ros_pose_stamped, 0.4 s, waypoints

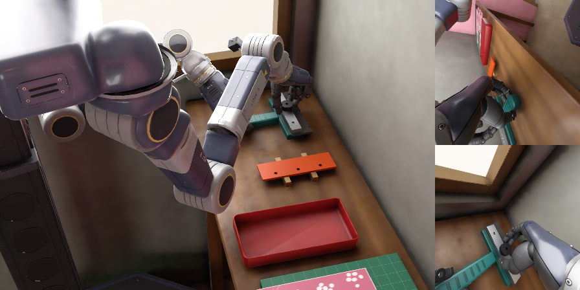R 506 96 848, 0 1 -100, 92 39 0, 35, tips 15 22 124, 24 72 125, 6 71 125, -10 40 62, -22 40 55. L 399 115 822, 65 2 -76, 10 99 11, 26, tips 15 -26 124, 24 -67 125, 6 -67 125, -10 -43 56, -22 -42 51. Base. Camera -40 -807 1638, 28 70 -66, 92 -40 -3
right_pose: {position: {x: 0.5061, y: 0.0964, z: 0.8479}, orientation: {x: -0.554, y: -0.832, z: -0.002, w: 0.004}}
right_gripper: {position: 0.0347}
right_thumb: {thumb_x: 0.0151, thumb_y: 0.0218, thumb_z: 0.1242}
right_index: {index_x: 0.0237, index_y: 0.0716, index_z: 0.1254}
right_middle: {middle_x: 0.0061, middle_y: 0.0712, middle_z: 0.1253}
right_ring: {ring_x: -0.0098, ring_y: 0.0400, ring_z: 0.0620}
right_little: {little_x: -0.0218, little_y: 0.0399, little_z: 0.0554}
left_pose: {position: {x: 0.3987, y: 0.1150, z: 0.8219}, orientation: {x: 0.065, y: 0.937, z: 0.037, w: 0.342}}
left_gripper: {position: 0.0265}
left_thumb: {thumb_x: 0.0154, thumb_y: -0.0256, thumb_z: 0.1239}
left_index: {index_x: 0.0236, index_y: -0.0674, index_z: 0.1251}
left_middle: {middle_x: 0.0059, middle_y: -0.0669, middle_z: 0.1254}
left_ring: {ring_x: -0.0104, ring_y: -0.0432, ring_z: 0.0557}
left_little: {little_x: -0.0219, little_y: -0.0417, little_z: 0.0508}
base: {forward: 0.0000, left: 0.0000, turn_left: 0.000}

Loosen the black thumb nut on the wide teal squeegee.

right_pose: {position: {x: 0.5071, y: 0.0964, z: 0.8481}, orientation: {x: -0.837, y: -0.547, z: -0.002, w: -0.001}}
right_gripper: {position: 0.0353}
right_thumb: {thumb_x: 0.0153, thumb_y: 0.0219, thumb_z: 0.1242}
right_index: {index_x: 0.0235, index_y: 0.0718, index_z: 0.1254}
right_middle: {middle_x: 0.0062, middle_y: 0.0713, middle_z: 0.1253}
right_ring: {ring_x: -0.0098, ring_y: 0.0394, ring_z: 0.0647}
right_little: {little_x: -0.0218, little_y: 0.0399, little_z: 0.0574}
left_pose: {position: {x: 0.3986, y: 0.1150, z: 0.8221}, orientation: {x: 0.066, y: 0.937, z: 0.037, w: 0.342}}
left_gripper: {position: 0.0120}
left_thumb: {thumb_x: 0.0168, thumb_y: -0.0586, thumb_z: 0.1110}
left_index: {index_x: 0.0215, index_y: -0.0497, index_z: 0.1194}
left_middle: {middle_x: 0.0053, middle_y: -0.0496, middle_z: 0.1182}
left_ring: {ring_x: -0.0101, ring_y: -0.0427, ring_z: 0.0558}
left_little: {little_x: -0.0213, little_y: -0.0411, little_z: 0.0513}
base: {forward: -0.0001, left: -0.0002, turn_left: 0.000}
